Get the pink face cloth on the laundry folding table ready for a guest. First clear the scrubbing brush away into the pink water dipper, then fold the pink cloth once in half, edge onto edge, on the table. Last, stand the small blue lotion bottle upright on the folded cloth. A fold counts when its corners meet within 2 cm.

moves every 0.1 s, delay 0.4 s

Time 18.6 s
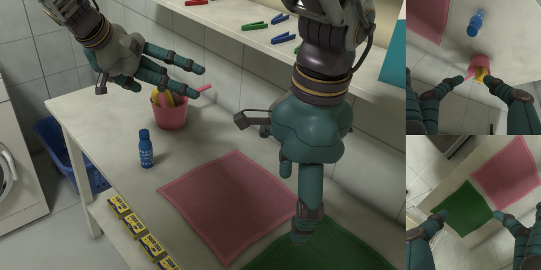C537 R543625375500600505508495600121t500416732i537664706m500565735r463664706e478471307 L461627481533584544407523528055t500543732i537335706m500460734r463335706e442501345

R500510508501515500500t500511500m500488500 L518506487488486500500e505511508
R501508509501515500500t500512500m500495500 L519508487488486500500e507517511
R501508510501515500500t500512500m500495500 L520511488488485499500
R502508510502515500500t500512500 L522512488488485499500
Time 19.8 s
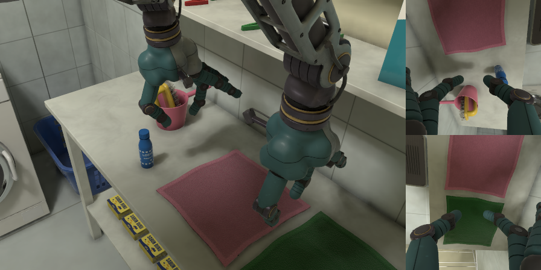C537 R546641387503599510572491569060t500451732i537664706m500539734r463664706e478481323 L487639463511599511415515450055t500543732i537336706m500460734r463336706e446512355

R499498500500500500500 L500499499
hold
hold
R498498500
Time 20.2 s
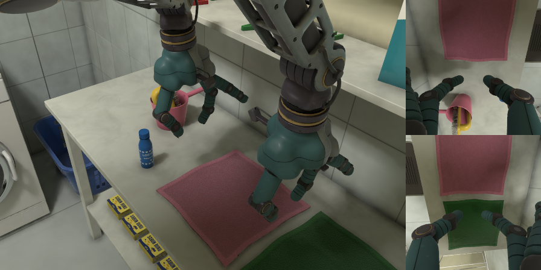C537 R546643389505599510578490561053t500456731i537663707m500537734r463663707e477481325 L493642460510599503422510439055t500543732i537336706m500460734r463336706e446515360

hold
R498497500
R497496500
hold
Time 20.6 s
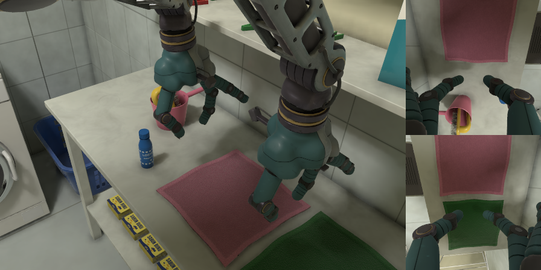C537 R546643389505599510578490561056t500456732i537664706m500540734r463664706e477482325 L493642460511599503422510439055t500543732i537336706m500460734r463336706e446514360

hold
hold
R498502503 L500503499
R496508506 L503509497499500500500
R493517512499500501500 L507518494499500501500
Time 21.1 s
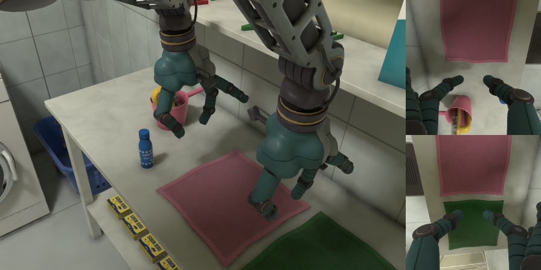C537 R546642389505599510578490561056t500456732i537664706m500540734r463664706e477481325 L493642460511599503422510439055t500543732i537336706m500460734r463336706e446514360

R492524518499500502500 L510525492499500502500
R491529521499500502500 L513531490499500502500e505531505
R490530522499500501500 L513533490499500501500e505533507
R490530521499500501500 L511532490498500501500
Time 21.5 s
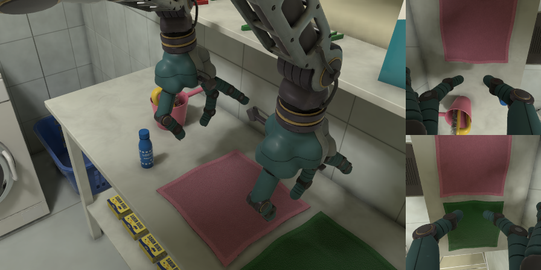C537 R545645391505599510578490561056t500456732i537664706m500540734r463664706e477485328 L494645459511599502422510439055t500543732i537336706m500460734r463336706e447518361

R491529518499500501500 L508529492
R494528510499500501500 L505527496499500500500
R497525504499500501500 L502525497498500500500
R499519501 L499518500499500500500
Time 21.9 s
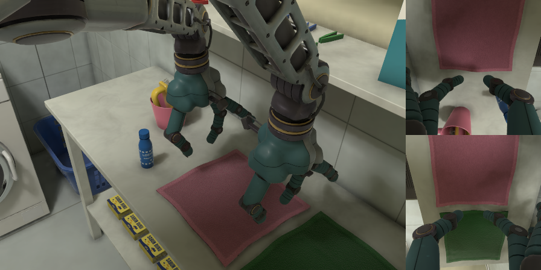C537 R541658400501600507579495561056t500456732i537664706m500540734r463664706e479498337 L500659455507600500421505438055t500543732i537336706m500460734r463336706e448530362

R499514501501500500500 L498512500500500500500
R499508499 L499506500
R499504499 L498504500
L499502500
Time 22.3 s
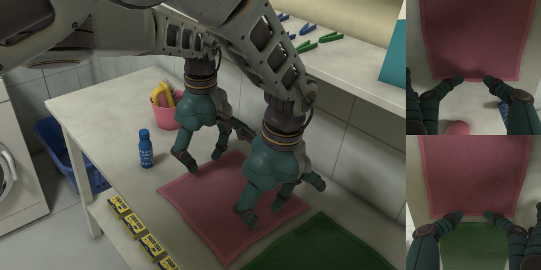C537 R540671404498600504579499561056t500456732i537664706m500540734r463664706e480510342 L502672453504600497421501438055t500543732i537336706m500460734r463336706e448538366

Rt500501500
Rm500501500 Lt500501500
R499500499
Rt500503500m500498500 Lt500498500m500502500
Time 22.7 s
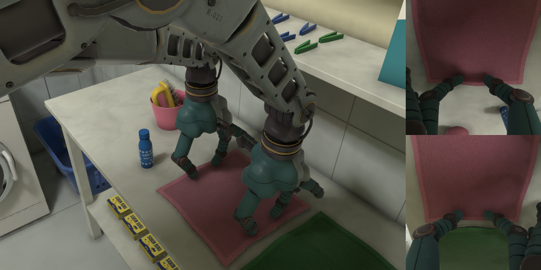C537 R540674404498600505579499562056t500456732i537664706m500540734r463664706e481512342 L502675453504600497421501438055t500543732i537336706m500460734r463336706e448540367

R499500500t500505500m500495500 Lt500496500m500505500
Rt500505500
Rt500505500m500495500 Lt500496500m500505500
Rt500505500m500495500 Lt500496500m500505500
Rt500505500 Lt500496500m500505500
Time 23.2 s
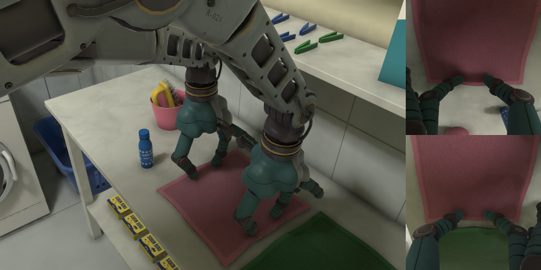C537 R540674404498600505579499562053t500458732i537664706m500539734r463664706e481512342 L502675453504600497421501438053t500542732i537336706m500461734r463336706e448540367

Rt500505500m500495500 Lt500496500m500505500
Rt500505500m500495500 Lt500496500m500505500
Rt500505500 Lt500496500m500505500
Rt500505500m500495500 Lt500496500m500505500
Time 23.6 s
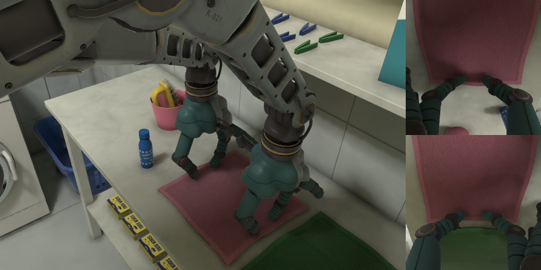C537 R540674404497600505579499561043t500463732i537664706m500533734r463664706e481512342 L502675453504600497421501438043t500539731i537336706m500467734r463336706e448540367

Rt500505500m500495500 Lt500496500m500505500
Rt500505500m500495500 Lm500505500
Rt500505500m500495500 Lt500496501m500505500
Rt500505500m500495500 Lm500505500
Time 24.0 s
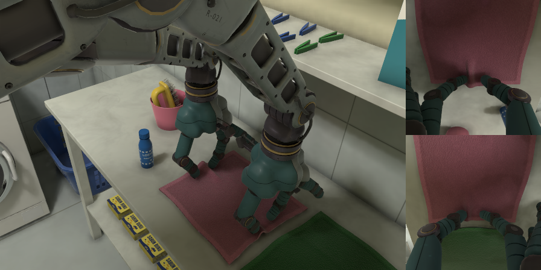C537 R540674404497600505579499561033t500468732i537664706m500529734r463664706e481512342 L502675453504600497421501438034t500535731i537336706m500472734r463336706e448540367

Rt500505500m500495500 Lt500496500m500505500
Rt500505500m500495500 Lt500495500m500505500
Rt500505500m500495500 Lt500495500m500505500
Rt500505500m500495500 Lt500495500m500505500
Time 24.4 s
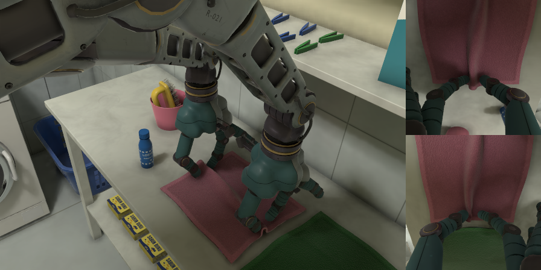C537 R540674404498600505579499561024t500472732i537664706m500524735r463664706e481512342 L502675453504600497421501438027t500532732i537336706m500477735r463336706e448540367

Rt500505500m500495500 Lt500495500m500505500
Rt500505500m500495500 Lt500495500m500505500
Rt500505500m500495500 Lt500495500m500505500
Rt500505500m500494500 Lt500495500m500505500
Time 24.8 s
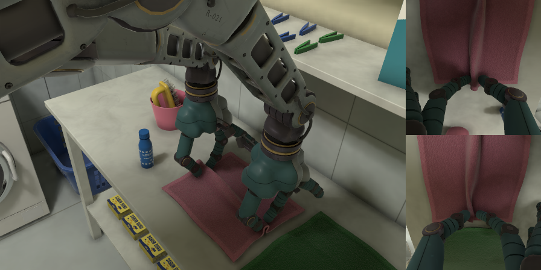C537 R540674404498600505579499561012t500478732i537664706m500518735r463664706e481512342 L502675453504600497421501438015t500527732i537336706m500483735r463336706e448540367

Rt500505500m500494500 Lt500495500m500506500
Rt500500499m500494500 Lt500495500m500506500
Rt500506497i500499502m500491496r500499502 Lt500499500m500503499
Rt500516493i500495505m500477489r500495505 Lt500489496i500505504m500516493r500505504
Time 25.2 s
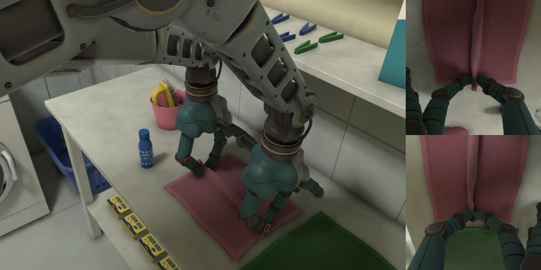C537 R540674404498600505579499561005t500481732i537664706m500514735r463664706e481512342 L502675453504600497421501438006t500523732i537336706m500488735r463336706e448540367

Rt500525489i500490508m500466481r500490508 Lt500480492i500510508m500529485r500510508
Rt500527488i500490508m500463479r500490508 Lt500473488i500510508m500539478r500510508
Ri500490508r500490508 Lt500474488i500510508r500510508
Ri500490507r500490507 Li500510507m500538479r500510507
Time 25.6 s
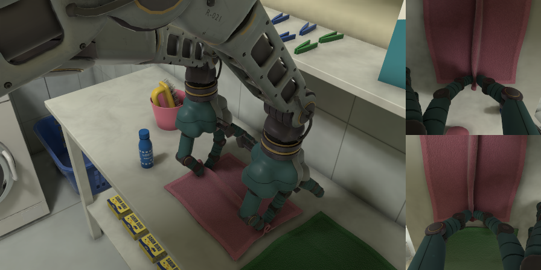C537 R540674404498600505579499562001t500482732i537663707m500511735r463663707e481512342 L502675453504600497421501438003t500521733i537336707m500490736r463336707e448540367

Ri500489507r500489507 Li500510507r500510507
Ri500489507r500489507 Li500511507r500511507
Ri500489507r500489507 Li500511507r500511507
Ri500489506r500489506 Li500511506r500511506
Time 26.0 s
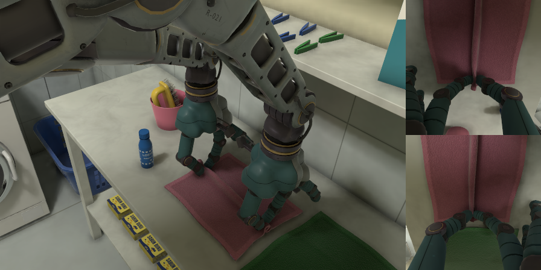C537 R540674404498600505579499562000t500483732i537650718m500511735r463650718e481512342 L502675453504600497421501438001t500520732i537349717m500490735r463349717e448540367

Ri500489506r500489506 Li500511506r500511506
R499500499i500489505r500489505 L498500500i500511506r500511506
R499497499i500491504r500491504 L498498500500500499500i500509505r500509505
R499494499500500499500 L498494500i500507503r500507503
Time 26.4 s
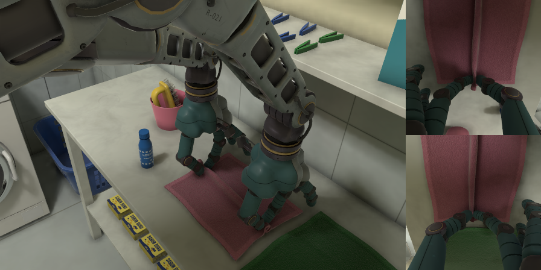C537 R540674404498600505579499562000t500483732i537636726m500511735r463636726e481512342 L502675453504600497421501438001t500520732i537362725m500490735r463362725e448540367

R498488499501500498500 L498489499501500498500
R498484499502500498500i500499501 L499484499502500498500
R499484499502500498500 L499485499502500498500
R498489499 L499489499
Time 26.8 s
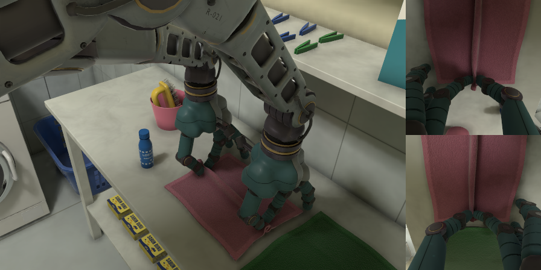C537 R540674404498600505579498562000t500483732i537625731m500511735r463625731e481511342 L502674453505600497421502438001t500520732i537374731m500490735r463374731e448539367

hold
R499498501
hold
hold
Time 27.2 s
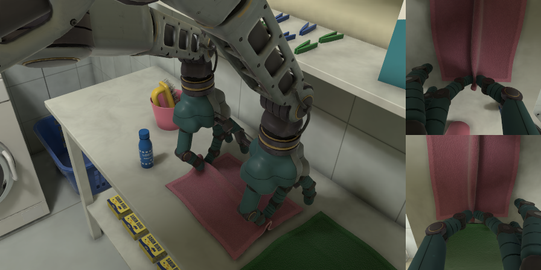C537 R540668404501600508579495561000t500483732i537624732m500511735r463625732e480505340 L502669453508600499422506438001t500520732i537376732m500490735r463376732e449534363

hold
hold
R499498500t500521490i500504498m500468482r500503499
Rt500505496i500519490m500489492r500517492
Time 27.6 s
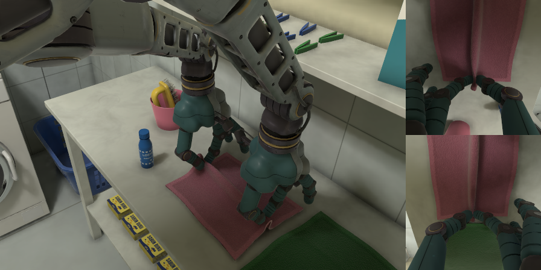C537 R540668404500600507579495561000t500483732i537624732m500511735r463625732e480505340 L502669453507600499421505438001t500520732i537376732m500490735r463376732e449534363

R500499500t500487499i500528484m500514498r500529483
R500499501t500480500i500524486m500523500r500528482
R500499501t500477502i500521485m500526502r500521485
R500499501499500500500t500487501i500515488m500515502r500514489
R501500501499500501500m500505500
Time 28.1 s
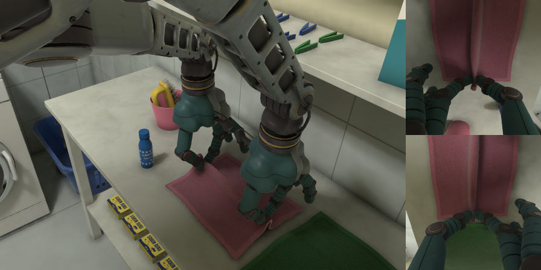C537 R540668404500600507579495561002t500483731i537635727m500512734r463634727e480505340 L502669453507600499422505438001t500520732i537376732m500490735r463376732e449534363

R501500502t500499500m500499500
R502500502499500501500t500501500m500499500 L499498500
R501500502
R502500501
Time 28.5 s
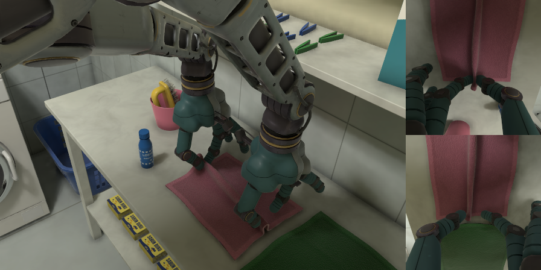C537 R540669405500600507579496562046t500462732i537662709m500536735r463662709e480507341 L502669453507600499422505438001t500520732i537376732m500490735r463376732e449534363

R501500501500500501500
hold
hold
R499498499500500499500
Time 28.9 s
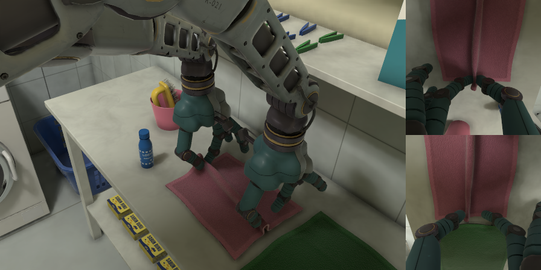C537 R541670405498600505579498562045t500462732i537664707m500535734r463664707e480510341 L502669453507600499422505438001t500520732i537376732m500490735r463376732e449534363

hold
R499497500t500497500m500503500
R497493498t500492500m500508500
R494488496
